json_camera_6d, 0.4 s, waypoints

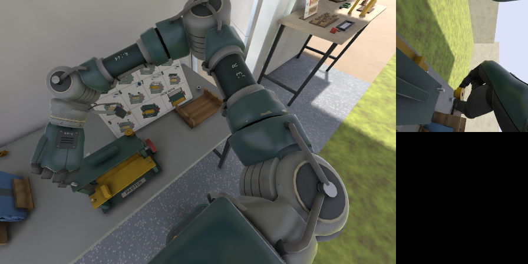R -336 109 348, -61 68 40, 45 72 -53, 10, tips 14 30 124, 15 66 125, 6 45 63, -10 43 56, -22 41 51. Base. Head -39 57. Camera 548, 0 -55 -84
{"arm": {"position": [-0.336, 0.109, 0.348], "rotation": [0.649, 0.148, 0.746, 0.450, 0.716, -0.534], "gripper": 0.010, "thumb": [0.014, 0.030, 0.124], "index": [0.015, 0.066, 0.125], "middle": [0.006, 0.045, 0.063], "ring": [-0.010, 0.043, 0.056], "little": [-0.022, 0.041, 0.051]}, "base": [0.000, 0.000, 0.000], "head": [-0.685, 0.989]}

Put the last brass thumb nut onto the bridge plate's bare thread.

{"arm": {"position": [-0.336, 0.115, 0.354], "rotation": [0.647, 0.146, 0.748, 0.457, 0.711, -0.534], "gripper": 0.000, "thumb": [0.015, 0.049, 0.118], "index": [0.018, 0.047, 0.119], "middle": [0.006, 0.045, 0.063], "ring": [-0.010, 0.044, 0.055], "little": [-0.021, 0.041, 0.051]}, "base": [0.001, -0.001, 0.000], "head": [-0.678, 0.989]}
